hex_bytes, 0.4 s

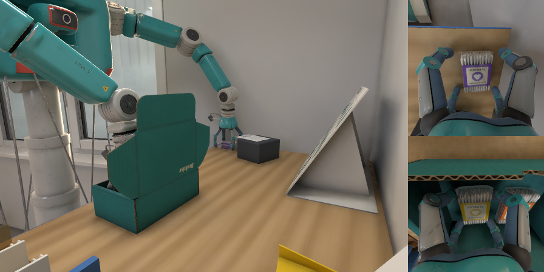R -147 249 511, 15 99 -4, 97 -14 20, 74, tips 0 -47 123, 41 0 123, 0 40 123, -44 0 123. L 103 254 1073, 1 99 14, -26 -13 96, 100, tips 0 57 123, 57 0 123, 0 -57 124, -57 0 124. Base. Camera 1057, 0 20 98, 100 2 0

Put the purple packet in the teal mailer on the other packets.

80080080080080080089080D7E68058197F380081A84180D7CC7F380D7FC80380780080080043B8007B68017B9800801800845801845800801800800800
